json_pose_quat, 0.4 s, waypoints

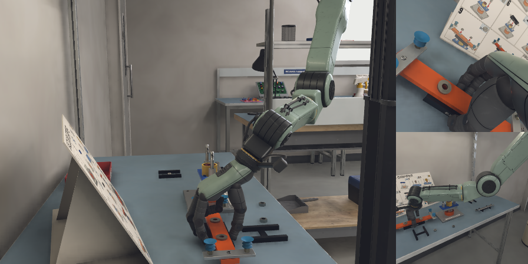R 454 559 19, 0 0 -100, 98 20 0, 44, tips 20 25 148, 31 88 150, 8 88 149, -13 48 74. Base. Camera 426 1383 389, 9 -98 -17, -100 -9 -1
{"arm": {"position": [0.454, 0.559, 0.019], "rotation": [0.001, 0.633, 0.774, 0.002], "gripper": 0.044, "thumb": [0.020, 0.025, 0.148], "index": [0.031, 0.088, 0.150], "middle": [0.008, 0.088, 0.149], "ring": [-0.013, 0.048, 0.074]}, "base": [0.000, 0.000, 0.000]}

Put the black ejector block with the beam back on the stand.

{"arm": {"position": [0.455, 0.559, 0.053], "gripper": 0.030, "thumb": [0.021, 0.051, 0.142], "index": [0.030, 0.074, 0.147], "middle": [0.008, 0.076, 0.146], "ring": [-0.013, 0.050, 0.070]}}
